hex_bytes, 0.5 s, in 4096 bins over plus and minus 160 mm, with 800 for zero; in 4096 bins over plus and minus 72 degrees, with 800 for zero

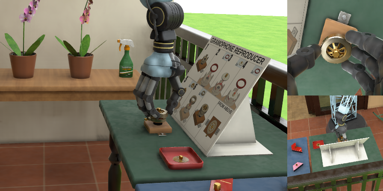R 68 387 1284, 0 100 0, -88 0 -48, 52, tips 0 -37 175, 30 25 176, 0 39 178, -30 24 176. Camera 453, 1 26 96, 100 -5 0

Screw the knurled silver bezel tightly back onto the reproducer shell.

7FF7FF8008008008009D580074381E80084A8078008B681780083E7FF
